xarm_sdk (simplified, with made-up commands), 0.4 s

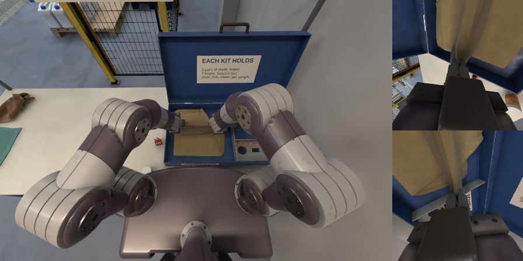R 409 -116 959, 45 -13 -88, 89 0 46, 9. L 416 98 959, 47 2 -88, -88 1 -47, 8. Base. Head 0 62. Camera 6 0 1660, 47 0 -88, 0 -100 0
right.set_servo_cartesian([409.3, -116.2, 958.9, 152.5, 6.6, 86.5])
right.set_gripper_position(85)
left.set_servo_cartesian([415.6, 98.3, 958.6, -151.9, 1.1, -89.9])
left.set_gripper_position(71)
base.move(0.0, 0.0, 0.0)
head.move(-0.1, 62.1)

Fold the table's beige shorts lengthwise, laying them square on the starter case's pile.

right.set_servo_cartesian([385.5, -117.1, 935.0, 152.0, 6.5, 86.0])
right.set_gripper_position(46)
left.set_servo_cartesian([391.9, 98.0, 933.8, -150.7, 1.2, -89.9])
left.set_gripper_position(46)
base.move(0.0, -0.1, 0.0)
